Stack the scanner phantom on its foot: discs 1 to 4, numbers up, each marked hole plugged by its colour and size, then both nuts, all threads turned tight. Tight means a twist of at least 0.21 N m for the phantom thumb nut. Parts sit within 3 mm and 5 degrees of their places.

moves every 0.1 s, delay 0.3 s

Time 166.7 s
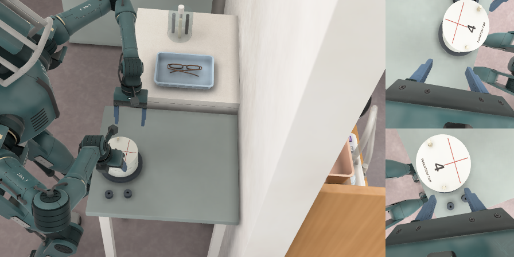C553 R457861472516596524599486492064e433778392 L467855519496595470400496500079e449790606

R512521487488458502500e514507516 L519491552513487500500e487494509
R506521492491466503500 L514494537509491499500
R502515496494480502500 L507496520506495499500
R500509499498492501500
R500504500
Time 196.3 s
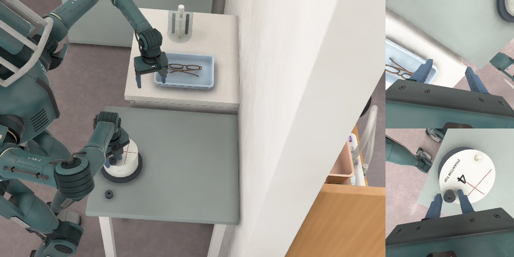C553 R455860478500600500566500575038e444773411 L482848556500600500405500468079e438786616

R500500500500441499500
R500500500500441500500e501507496
R500500499499441500500
R500500500499445500483
R500500500500465500500
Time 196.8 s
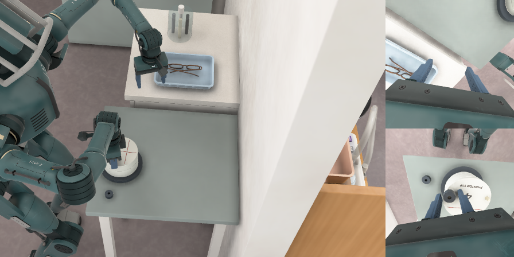C553 R455860479500600501464500593038e445778409 L482848556500600500405500468079e438787616

R500500500
R500500500500498500500
R500500500500504500500
R500500500500525500493e499494503
R500501500500547500504
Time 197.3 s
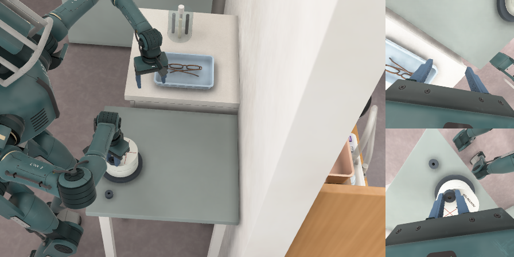C553 R455860479500600500415500553026e445780408 L482848556500600500405500468079e438786616

R500501500500557500500
R500501500500559500500e499491502
R500501500500560500500
R500501500501560500500
R500501500501559500500e499493504
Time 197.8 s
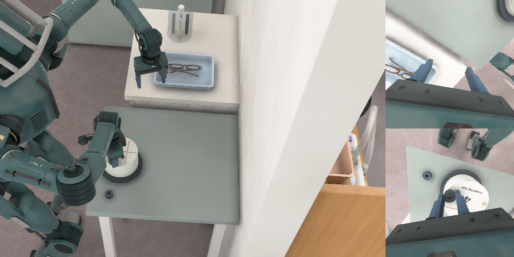C553 R455860479500600500467500594026e445778409 L482848556500600500405500468079e438787616

R500502501501560500500
R500502501501560500500e499493505
R500502501501560500500
R500502501501560500500e498491505
R500502501501560500500
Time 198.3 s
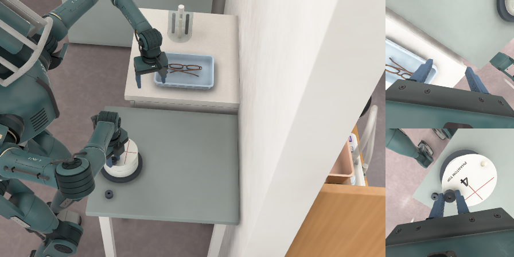C553 R455860478500600499569500572026e444774411 L482848556500600500405500468079e438786616

R501502501501559500500
R501502502502560499500e497490506
R501503502502559499500
R501503501501560500500e497488509
R501503501501560500500
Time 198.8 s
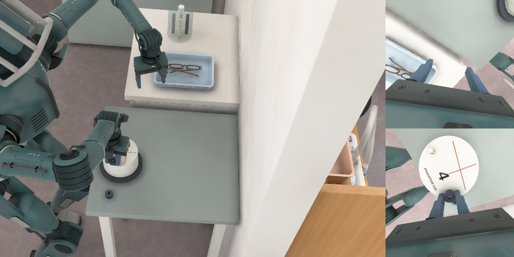C553 R455860478500600499596500471026e443769414 L482848556500600500405500468079e438786616

R501503501501558500500
R502503501501544500500
R502503501501529500500
R502503501501514500500
hold
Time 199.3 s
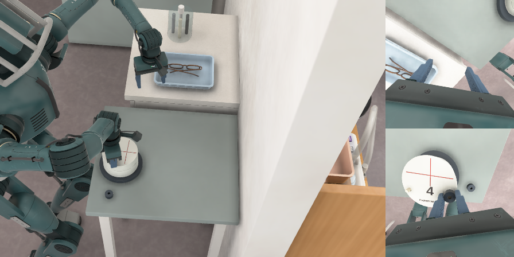C553 R455860478500600499521499402026e442763418 L482848556500600500405500468079e438786616

hold
R502503501501500500490
hold
R502503501501502499500
R501503501501509499500
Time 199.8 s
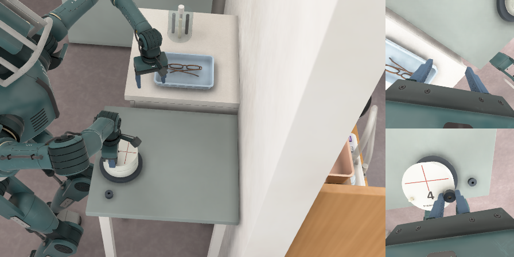C553 R455860478499600499503499400026e441761419 L482848556500600500405500468079e438786616

R501503500501516500500
R501503500501516500500
R501503500500512500500
R501503500500508500500
R501503500500506500500
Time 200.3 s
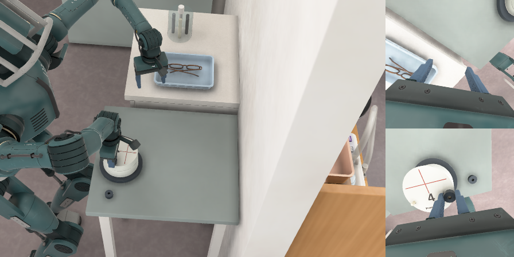C553 R455860478500600499488499401026e441760420 L482848556500600500405500468079e438786616

R501503500500505500500
hold
R501503500500502500500
hold
hold
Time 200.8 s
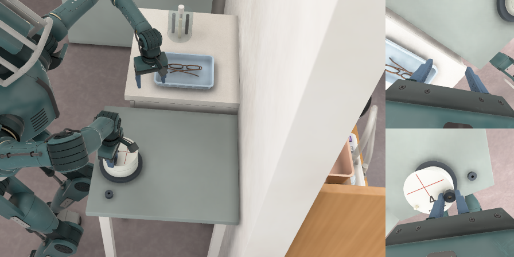C553 R455860478500600499476499403026e440760420 L482848556500600500405500468079e438786616

R501502500500501500512
R501499500500499500500
R500491499500490500500
R500484498500478499500
R499482494500465499500e493498483
R499485488500457500503e493503478
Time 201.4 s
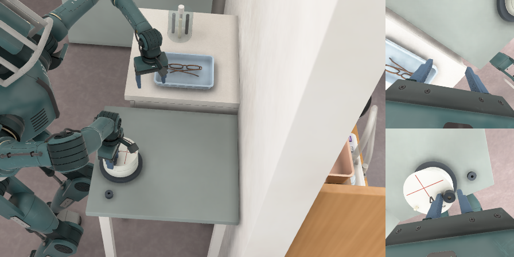C553 R455860478499600500476499403038e440760420 L482848556500600500405500468079e438786616

R498496481500453500500e494510474
R498509475500453500500e495515472
R497520471499452500500
R497527471499453500500
R497532474499452500500
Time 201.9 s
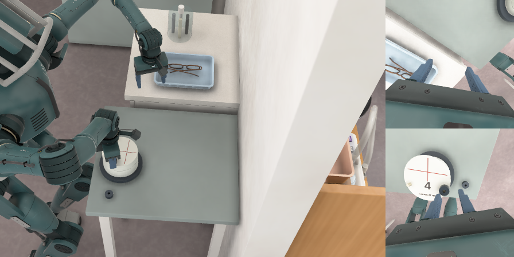C553 R454853473500600500539500408041e437761410 L482848556500600500405500468079e438786616

R498533481500454500500e502531481
R499530489500461500500e504529487
R500524495500471500500
R501516498500484499500
R500509500e502511498
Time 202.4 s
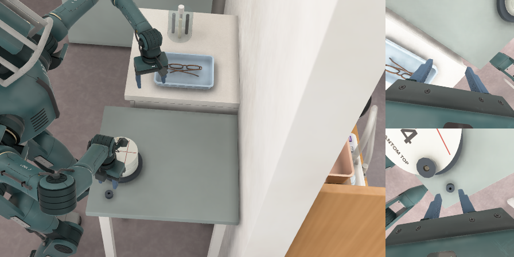C553 R452868460500600500596500471041e436774397 L482848556500600500405500468079e438786616

R500504500e500511495
Re500509497
hold
hold
hold
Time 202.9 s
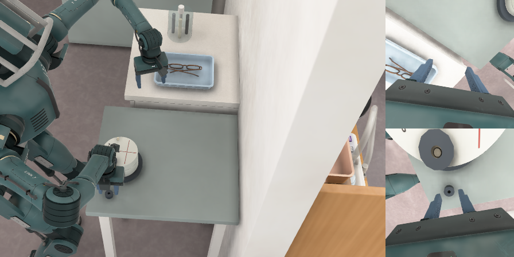C553 R452876459500600500600500498041e437782395 L482848556500600500405500468079e438787616

hold
R499507501
R499513501
R499515501
R500513500499501500480
R500509500
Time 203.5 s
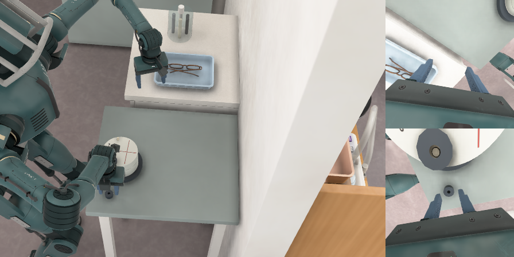C553 R452876459501600500600499497041e438784395 L482848556500600500405500468079e438786616

R500503500500500500500
hold
hold
hold
R500498500500498500493
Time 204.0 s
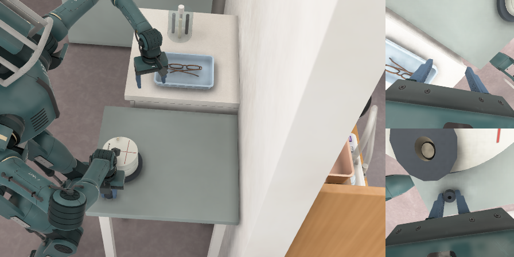C553 R452882459500600500600500497027e440787396 L482848556500600500405500468079e438786616

R500489500500489500504
R500477500500478500500
R500463500500465500500
R500454501500454500500
R500453505499449500500
R501459511499449500500e494479503
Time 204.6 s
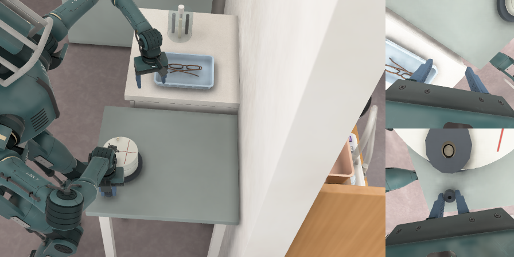C553 R452877459500600500599500513026e438784395 L482848556500600500405500468079e438786616

R502469519499449500500e503486512
R503478528500449500500e512493520
R505489537500449500500e521499530
R506498544500449500500e526505539
R506503549500449500500e526507544
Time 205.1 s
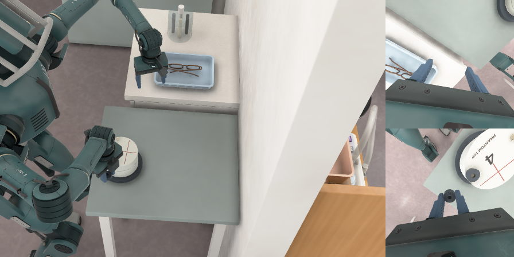C553 R453855463501600500552500586026e434773395 L482848556500600500405500468079e438787616

R506504552500449500500
R506504552500448499500
R506505550500449499500
R506505540500459500500
R504504529500469500500
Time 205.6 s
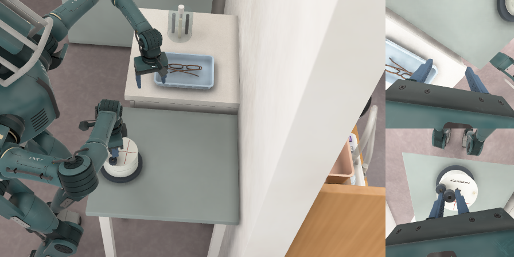C553 R456853487500600500461500592026e447775416 L482848556500600500405500468079e438786616

R502504515501483500500
R500505504
R500504499
R500503499
hold
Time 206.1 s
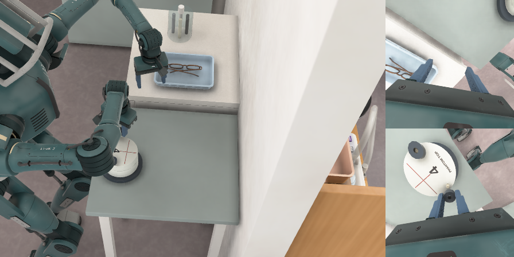C553 R459856506500600500412500548026e453782433 L482848556500600500405500468079e438786616

hold
hold
R499500496e498494498
R497501493e498495494
R496501491
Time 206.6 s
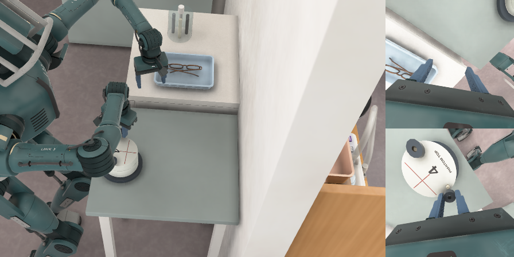C553 R459857506500600500412500548026e454783433 L482848556500600500405500468079e438786616

R495501492
R498502495
R499503498
R500504499
R500504500
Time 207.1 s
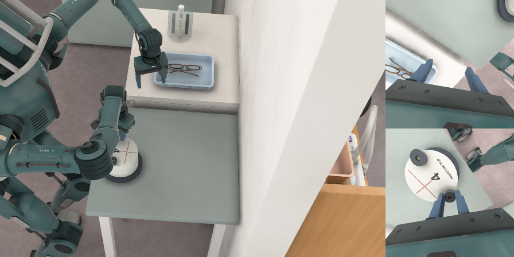C553 R457857502500600500412500548026e453781430 L482848556500600500405500468079e438786616

R500503500
R500503500
hold
hold
hold
R500502500500524500500
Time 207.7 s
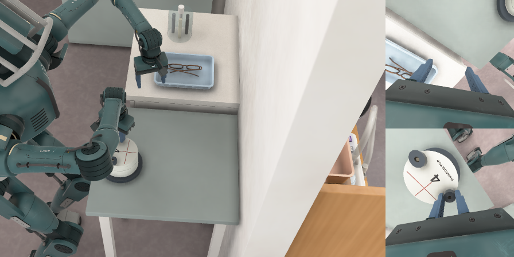C553 R457859502500600500412499548026e453782430 L482848556500600500405500468079e438786616

R500502500500548500500
R500502500500558500500
R500502500500559500500e498490504
R500502500500560500500
R500502500500560500500
R500502501500560500500e497489505
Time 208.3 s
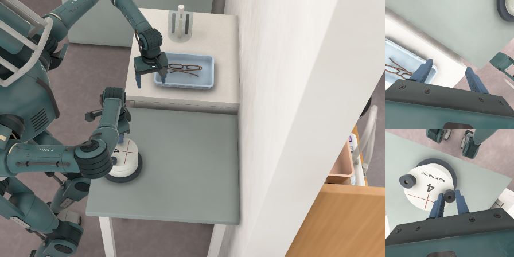C553 R457859502500600500460500592026e453781430 L482848556500600500405500468079e438786616

R500502501501559500500
R500502501501560500500
R500502501501560500500e496488507
R500502502501560500500
R500502502501560500500
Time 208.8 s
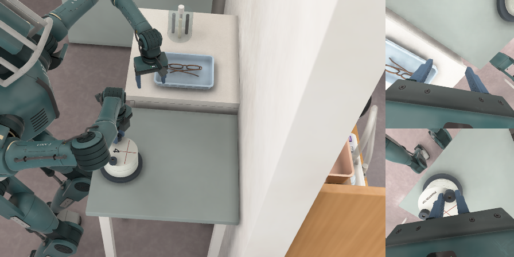C553 R457859501500600500563500578026e451775432 L482848556500600500405500468079e438786616

R500502502501560500500e495487508
R501502502501559500500
R501502502501560500500e493485511
R501502502501560500500
R501502502501559500500
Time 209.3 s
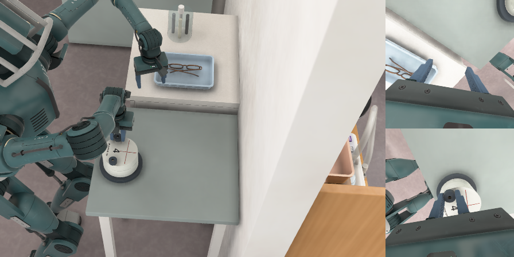C553 R457859501500600499598500480026e449768436 L482848556500600500405500468079e438786616

R501502502501560500500
R501502502501560499500e489483515
R502502502501560499500
R502502502501560500500
R502502502501560499500
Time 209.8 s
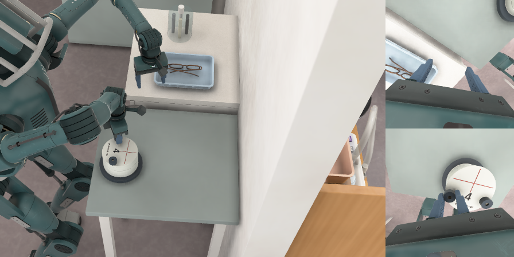C553 R457859501499600499527499404026e445761442 L482848556500600500405500468079e438786616

R502502502501560499500e488487516
R502502501501556499500e493493510
R501502501501535499500
R501502501501514499500
hold
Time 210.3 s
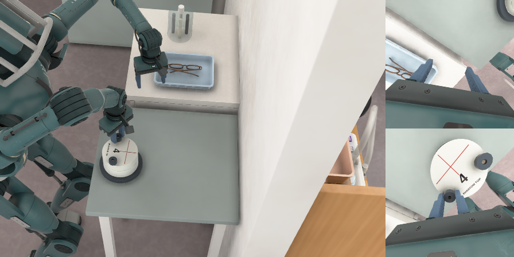C553 R457859502499600499428499431026e439753450 L482848556500600500405500468079e438786616

hold
R501502501501500499512
hold
hold
hold
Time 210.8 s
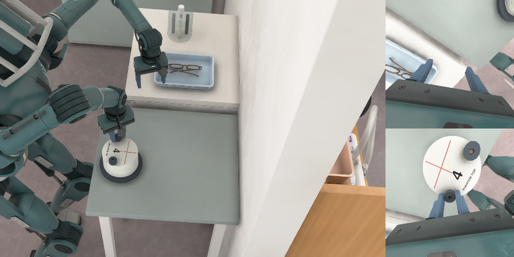C553 R457859502499600499415499448026e438752451 L482848556500600500405500468079e438786616

R500499500500496500500
R500499500500476500500
R500499500500454500500
R500499500500444500500
R501499500500442499500
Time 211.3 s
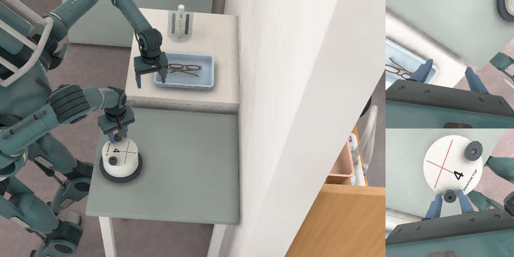C553 R457860502500600500418500442038e438752451 L482848556500600500405500468079e438786616

R501500500500442499500
R500500500499441500500
R500500500499441500500
R500500500500441500500
R500500499500441500500
